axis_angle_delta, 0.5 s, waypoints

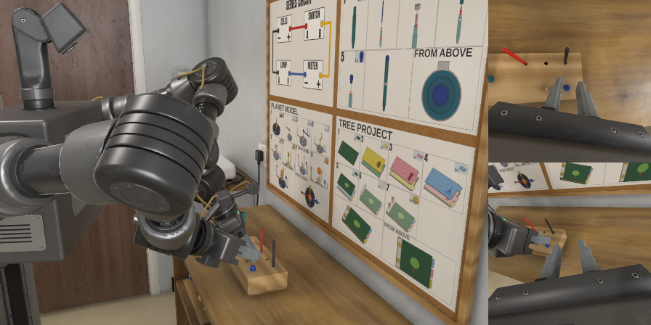R 477 -128 157, 68 54 -50, 62 -78 0, 30. L 499 -2 90, 51 0 -86, 1 -100 0, 24. Camera 424 -907 540, 6 97 -24, 100 -7 -1

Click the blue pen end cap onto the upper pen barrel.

right position: 0.0 0.0 0.0
left position: -0.1 0.0 -2.7; rotation: 0.16 0.19 -0.97 0.5
